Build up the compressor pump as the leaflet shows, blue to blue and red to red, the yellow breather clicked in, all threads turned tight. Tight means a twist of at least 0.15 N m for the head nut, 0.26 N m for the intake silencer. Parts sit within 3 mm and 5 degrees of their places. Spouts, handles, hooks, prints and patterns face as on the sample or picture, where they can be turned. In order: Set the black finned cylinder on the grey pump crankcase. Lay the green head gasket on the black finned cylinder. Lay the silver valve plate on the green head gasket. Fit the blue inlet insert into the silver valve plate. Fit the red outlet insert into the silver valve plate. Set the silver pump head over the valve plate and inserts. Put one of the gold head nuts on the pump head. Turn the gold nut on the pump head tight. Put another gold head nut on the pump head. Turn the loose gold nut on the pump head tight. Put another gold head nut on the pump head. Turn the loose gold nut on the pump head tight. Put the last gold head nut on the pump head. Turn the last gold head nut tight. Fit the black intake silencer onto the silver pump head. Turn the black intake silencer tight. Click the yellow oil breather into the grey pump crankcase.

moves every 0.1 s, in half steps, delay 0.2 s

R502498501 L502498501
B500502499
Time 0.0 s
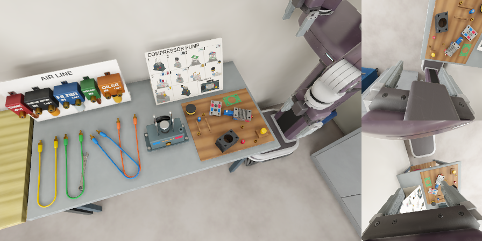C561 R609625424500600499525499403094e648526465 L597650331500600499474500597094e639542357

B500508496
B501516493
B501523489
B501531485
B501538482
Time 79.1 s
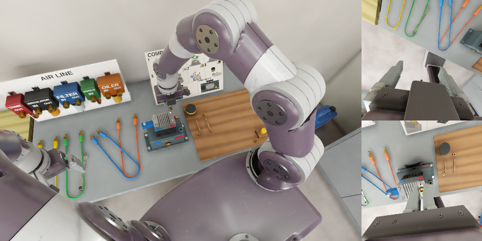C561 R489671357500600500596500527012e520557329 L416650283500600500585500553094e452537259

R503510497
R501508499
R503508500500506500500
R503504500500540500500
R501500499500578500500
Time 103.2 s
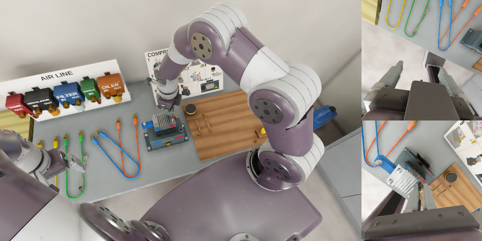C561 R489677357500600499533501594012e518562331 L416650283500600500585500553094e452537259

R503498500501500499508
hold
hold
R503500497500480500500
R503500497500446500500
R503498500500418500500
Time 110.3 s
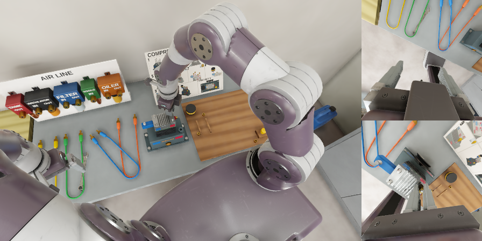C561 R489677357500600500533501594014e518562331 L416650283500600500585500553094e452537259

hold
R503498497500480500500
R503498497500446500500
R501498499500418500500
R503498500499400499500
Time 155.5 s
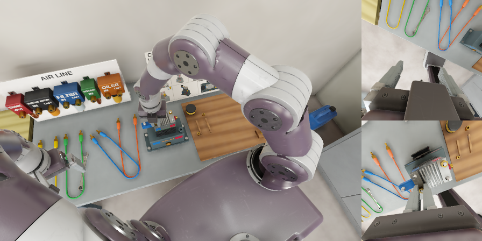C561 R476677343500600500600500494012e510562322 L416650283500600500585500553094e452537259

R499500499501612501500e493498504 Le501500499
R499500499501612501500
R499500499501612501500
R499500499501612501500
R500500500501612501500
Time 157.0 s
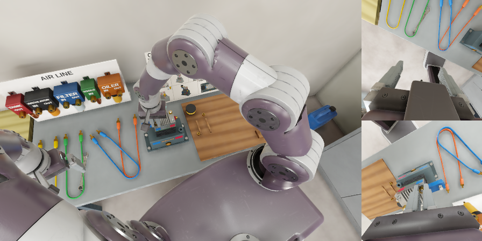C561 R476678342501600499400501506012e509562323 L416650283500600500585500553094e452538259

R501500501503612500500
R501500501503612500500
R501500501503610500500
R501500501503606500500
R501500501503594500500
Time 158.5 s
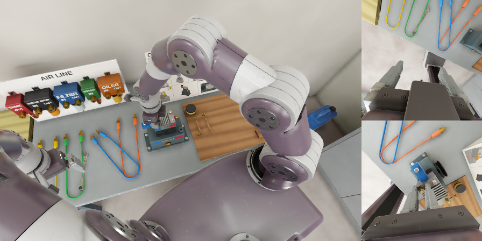C561 R476678343500600500514500599020e509563323 L415650283500600500585500553094e452538259

R503498500500432500500
R503498500499408501500
R503498500499396501500
R503498500500390500500
R503498500500388500500
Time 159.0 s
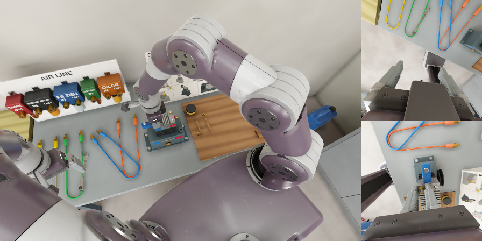C561 R475678343500600500460501592020e509563323 L416650283500600500585500553094e452538259

R503498500500388500500
R503498500500388500500
R501498499499390499500
R501498499499390499500
R503498500499390501500
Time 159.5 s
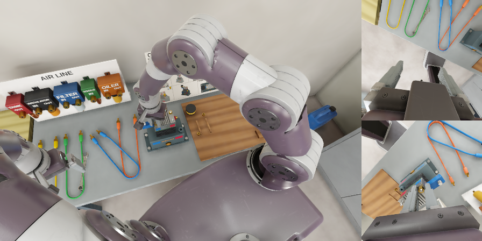C561 R475678343500600501401500511020e509562322 L416650283500600500585500553094e452538259

R504498499499390501500
R504498499500388500500
R501498499500388500500
R501498499500390500500
R503498500500390500500
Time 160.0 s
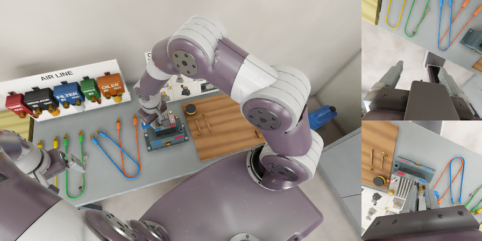C561 R476678343500600500441500420020e509562322 L416650283500600500585500553094e452538259

R503498500499388499500
R503498500499388499500
R503498500500390500500
R503498500500390500500
R501498499500388500500
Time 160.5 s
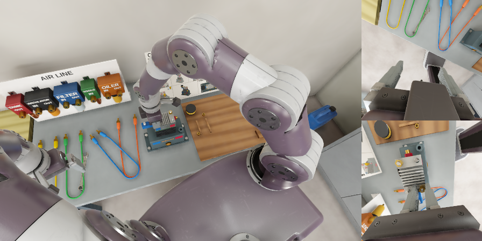C561 R475678343500600500540500408020e509562323 L416650283500600500585500553094e452538259

R501498499499388501500
R504498499499390501500
R504498499500392500500
R501498499500400500500
R501498499500416500500
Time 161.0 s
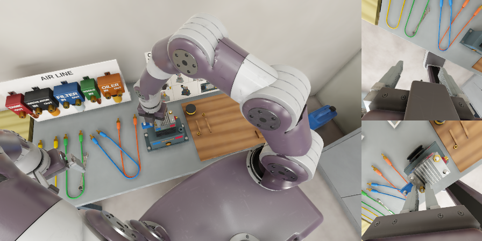C561 R476677343500600500599500488020e509562323 L416650283500600500585500553094e452538259

R503498500500450500500
hold
hold
R503498500500500500480
hold
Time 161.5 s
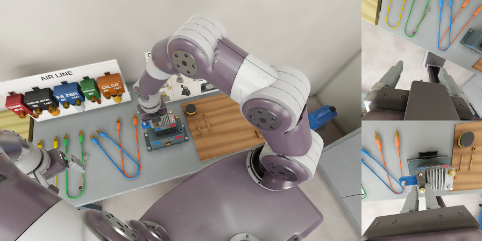C561 R475677343500600500593500538020e509562322 L416650283500600500585500553094e452538259

hold
hold
R501500499501506501500
R501500499501534501500
R501500499501566501500
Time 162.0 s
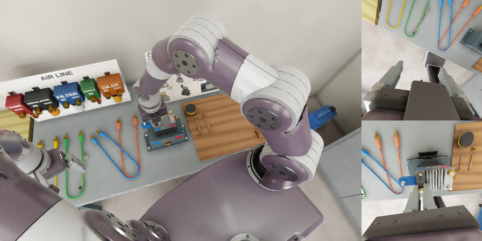C561 R476677343500600500593500537012e509562322 L416650283500600500585500553094e452538259

R501500499501590501500
R501500499501604501500
R500500497501610501500
R500500497501612501500
R499500499501612501500
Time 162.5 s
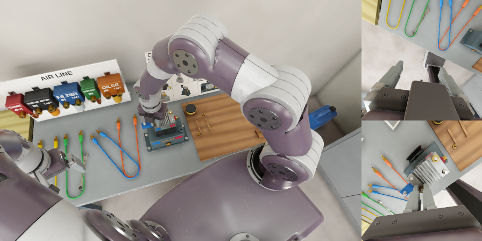C561 R476677343500600500594500465012e509562323 L416650283500600500585500553094e452538259

R499500499501612501500
R499500499501612501500
R499500499503610500500
R499500499503612500500
R499500501501612501500
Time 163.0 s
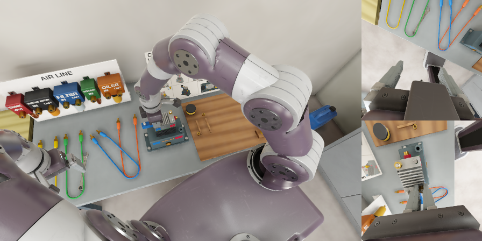C561 R476677343500600500517500401012e509562323 L416649283499600500585500553094e452538259

R499500501501612501500
R499500501501612501500
R499500501501614501500
R499500501501616501500
R500500500501616501500
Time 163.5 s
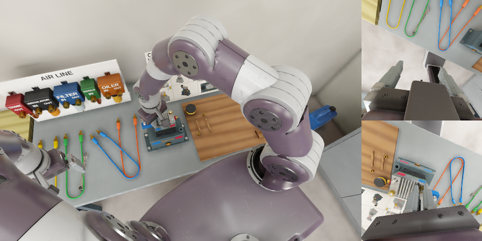C561 R476677343501600500424500434012e509563322 L416650283500600500585500553094e452538259

R501500499503614500500
R501500496503602500500
R500500494501584501500
R499500496501552501500
hold
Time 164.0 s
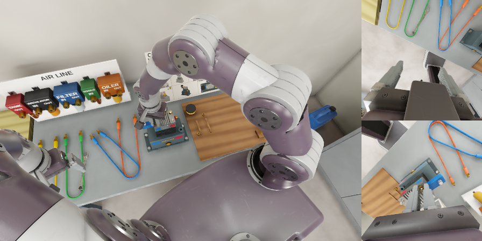C561 R476678343501600500404501527013e509563322 L416649283499600500585500553094e452538259

hold
R500500497499504501500
hold
hold
R500500497499502501510
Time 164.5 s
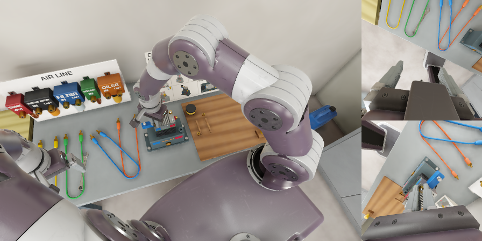C561 R476678343501600500408501540012e509563322 L416649283500600500585500553094e452538259

R500500497499502501508
hold
R501500499500502500500
R503496500
R507480501
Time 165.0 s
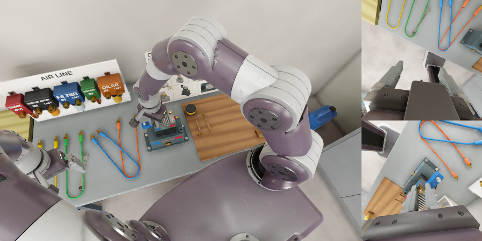C561 R475678343500600500409500541020e509563322 L415650283500600500585500553094e452538259

R513464504500496500509
R527464515500490500500
R545474531500482500500
R565486545500474500500
R577496553500468500500
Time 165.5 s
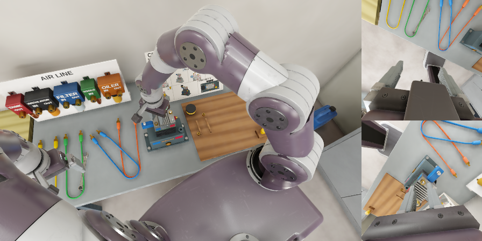C561 R479671345500600500407500536029e513558322 L415650283500600500585500553094e452538259

R582500556500466500500
R585504556499466499500
R581516555500464497500
R575532552501464499500
R570550546500466500500
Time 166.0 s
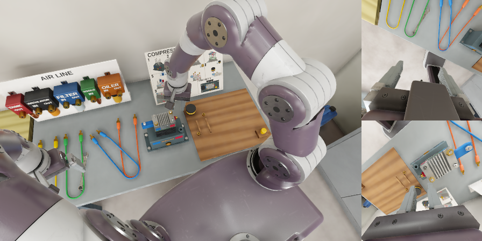C561 R499671360500600499400500507029e524555331 L416650283500600500585500553094e452538259

R564564543500466500500
R560570542501464499500e517552556 Le501500499
R560572539503464500500
R560574539503464500500
R560574539501466499500
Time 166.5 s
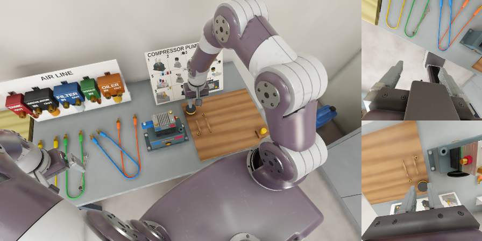C561 R517687373500600499404500474029e531565345 L416649283499600500585500553094e453538259

R553572535501470499500
R543566528501474501500
R527552518501484501500
R513538507503494500500
R503520500
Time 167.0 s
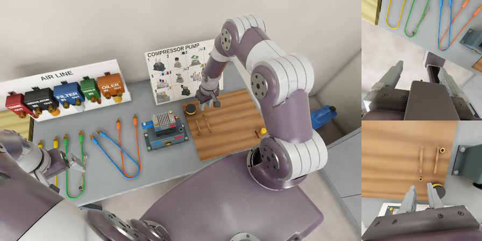C561 R530706382500600499414499448029e539582356 L416649283499600500585500553094e453538259

hold
hold
hold
hold
hold
hold
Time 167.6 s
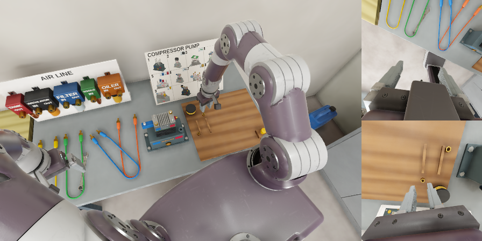C561 R531710383500600500415500447029e540587358 L416649283499600500585500553094e453538259

R500498497
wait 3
R500520497 Le507508496
R499540496
R499548496499500499500
R500546497
R501542496
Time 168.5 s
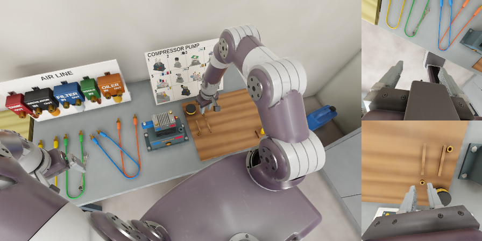C561 R530714382500600500415500447029e539592358 L416650283499600500585500553094e454539258

R500530497
R500516497
hold
hold
R500498500500500500470
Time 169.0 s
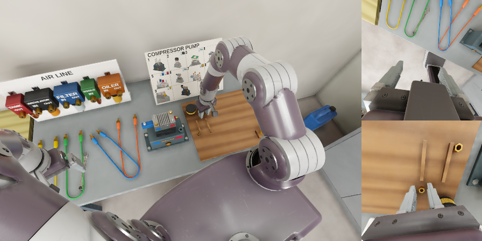C561 R530724382501600500415500447029e538601359 L416649283499600500585500553094e454539258

hold
R501498499
hold
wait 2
R501480499
R500460497501498501500
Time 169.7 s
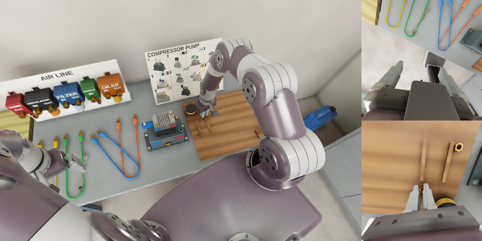C561 R530724382501600500415500447012e538601359 L416649283499600500585500553094e454539258

R497442497500494500500
R496434493500486500500
R486434483500462500500
R474440475499438499500
R469444472497428500500
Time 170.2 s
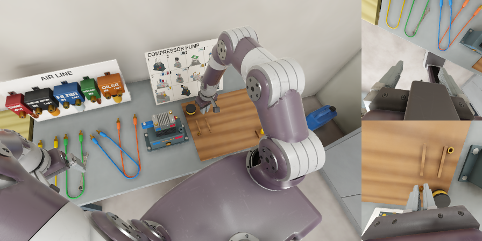C561 R529713382500600501418501443012e538590358 L416649283499600500585500553094e454539258

R469448472497426500500
R470450470500426500500
R470450470500424500500
R470450470499424501500
R470450470497426500500
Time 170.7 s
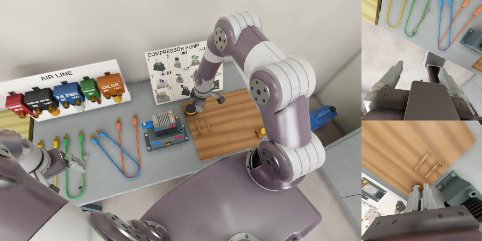C561 R522698374500600501469501405012e533576350 L416650283500600500585500553094e454539258

R470450470499426499500
R470450470500426500500
R472450472499426501500
R472450472499426501500
R472450472497426500500
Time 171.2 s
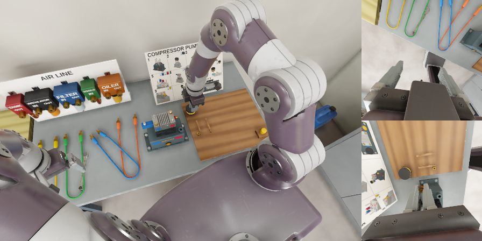C561 R513684367500600501539501408012e529564341 L416650283500600500585500553094e454539258

R470450470499426499500
R470450470500424500500
R470452470499424501500
R467464468497426500500
R463478463499426499500
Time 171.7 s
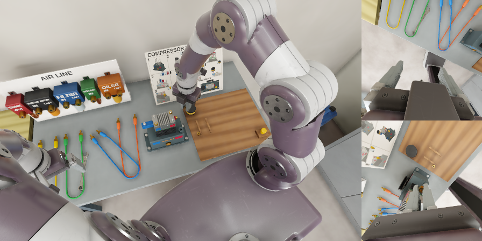C561 R505671359500600501590500456012e528554331 L416650283500600500585500553094e454539258

R459488462499428501500
R459498462499434501500
R472510472499454501500
R486520486499476501500
R497514494
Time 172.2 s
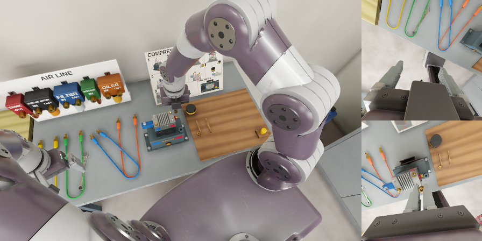C561 R494666349500600500598500522012e524550323 L416650283500600500585500553094e453539258

R501504499
R503498500501500501500
hold
hold
R503512497
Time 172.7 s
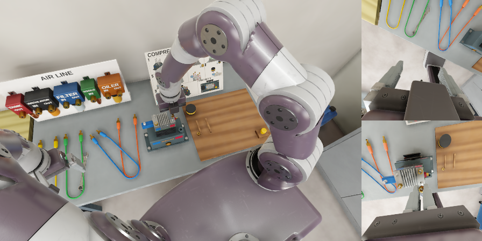C561 R492669348500600500595500533012e521552324 L416650283500600500585500553094e453539258

R504522499499500499500
R503524500
R503520500
R503514497
R503510497
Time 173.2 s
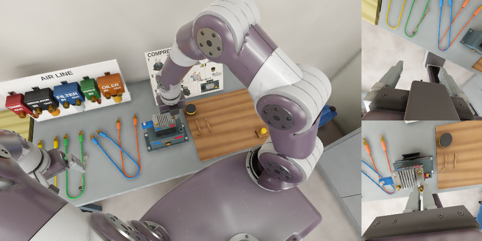C561 R492672348500600499595500533012e520555325 L416650283500600500585500553094e453539258

R501508499
R501510499500506500500
R501506499500540500500
R501500499501578501500
R500500497500600500500
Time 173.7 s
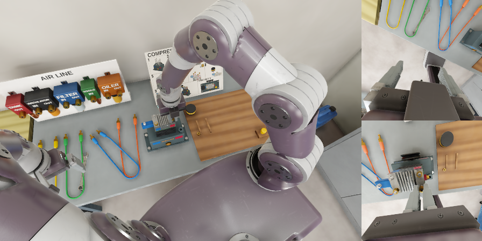C561 R492676348501600500595500531012e518557326 L416650283500600500585500553094e454539258

R500500497500610500500
R499500499501612501500
R499500499501612499500
R499500499501612499500
R499500499501612501500
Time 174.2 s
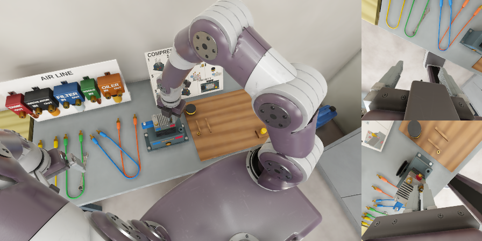C561 R492676348500600499584500445012e518558326 L416649283499600500585500553094e454539258

R500500500501612501500
R500500500500610500500
R500500500501612501500
R500500500503612500500
R500500500501612499500
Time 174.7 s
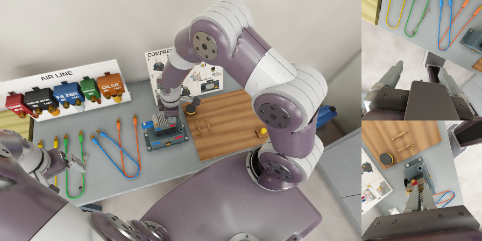C561 R492676348500600499495499400012e518558326 L416650283500600500585500553094e453539258

R500500500500612500500
R500500500501612501500
R501500501503612500500
R501500501503612500500
R503500500503612500500
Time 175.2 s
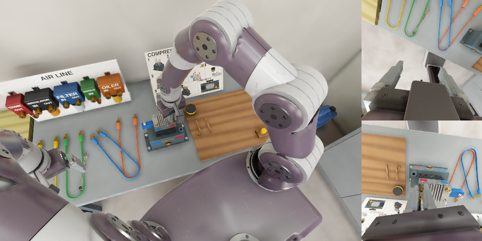C561 R492676348500600500411500454012e519558326 L416649283499600500585500553094e453539258

R503500500501612501500
R503500500501612501500
R503500500501610499500
R503500500501612499500
R501500499503612500500
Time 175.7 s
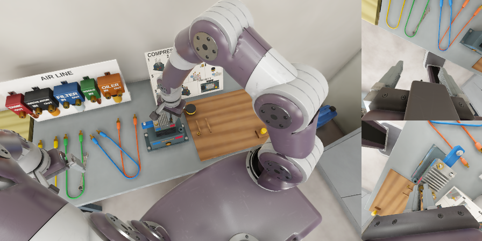C561 R492676348500600500416500554012e519558326 L416650283500600500585500553094e453539258

R501500499503610500500
R501500499503604500500
R503500497503592500500
R501500499501556499500
R501500499501520499500
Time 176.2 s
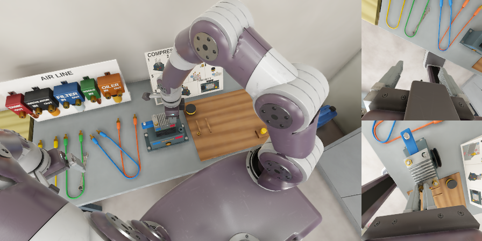C561 R492676348500600500503500600012e519558326 L416650283500600500585500553094e453539258

hold
hold
R501500499500500500510
R501500499500500500508
hold
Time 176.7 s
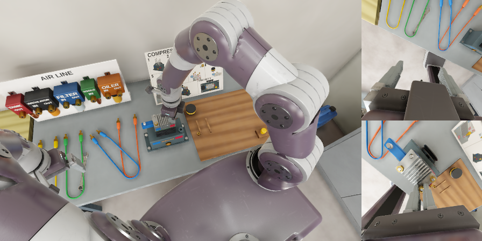C561 R492676348500600500528500596012e519558326 L416649283500600500585500553094e453539258

hold
R504498499501494501500
R503498500501464501500
R503498500500430500500
R503498500500408500500
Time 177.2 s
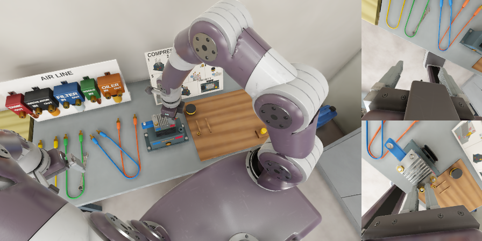C561 R492676348500600500527500596020e519558326 L416650283500600500585500553094e453539258

R503498500500394500500
R501498501500390500500
R501498501499388499500
R500500500499388499500
R501500499499390501500
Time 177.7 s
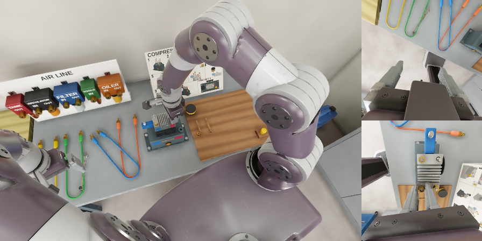C561 R492676348500600501445499584020e519558326 L416650283500600500585500553094e453539258

R501498499499390501500
R501498499500390500500
R500498500500390500500
R500498500500390500500
R501498499500390500500
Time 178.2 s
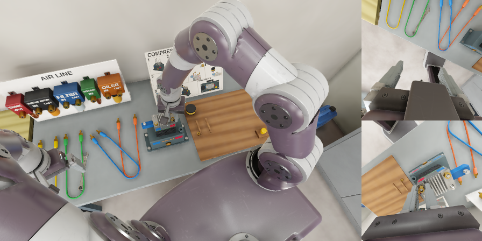C561 R492676348500600500400500495020e519558326 L416650283500600500585500553094e453539258

R501498499500388500500
R501498499499388499500
R501500496499390499500
R501500496500390500500
R503498497499390501500
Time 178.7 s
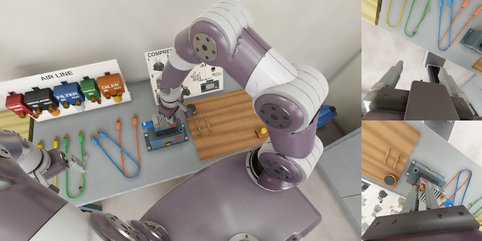C561 R492676348500600500455500411020e519558326 L416650283500600500585500553094e453539258

R503498497499388501500
R504498499500390500500
R504498499500390500500
R503498497500390500500
R501500499500388500500
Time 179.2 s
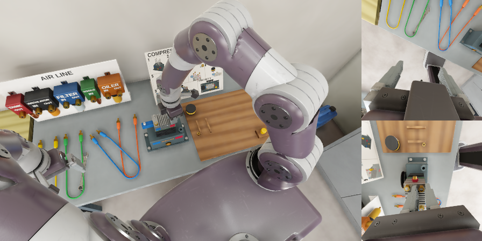C561 R492676348500600500554500416020e519558326 L416650283500600500585500553094e453539258

R503500500500390500500
R504498499500400500500
R504498499500418500500
R504498499499452501500
R503498500499482501500
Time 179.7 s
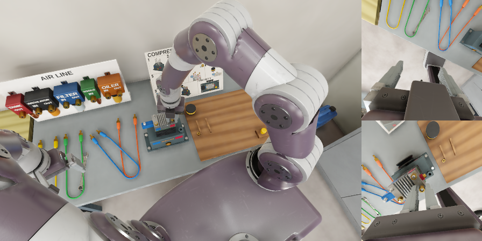C561 R492676347500600500600500502020e518558326 L416650283500600500585500553094e453539258

hold
R501500499500502500480
hold
R501498499
hold
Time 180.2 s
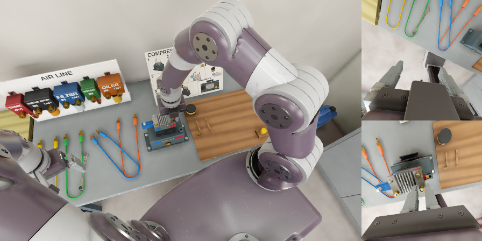C561 R492676347500600499597500524013e519558326 L416650283500600500585500553094e453539258

R501498499500506500500
R501498499500534500500
R501498499500568500500
R500498497501592499500
R499498499501606499500
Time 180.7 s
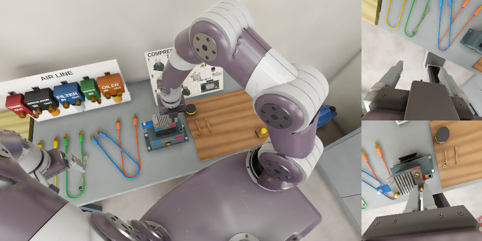C561 R492676347500600499599500513012e519558326 L416650283500600500585500553094e454539258

R499498499500610500500
R500498500503610500500
R500498500501610499500
R500498500500610500500
R500498500500612500500
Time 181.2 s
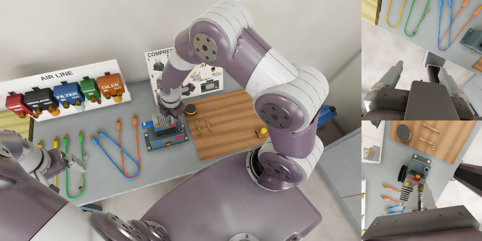C561 R492676348500600500567500426012e519558326 L416649283499600500585500553094e454539258

R500498500500612500500
R500498500503610500500
R500498500501610499500
R500498500500610500500
R503498500501610501500
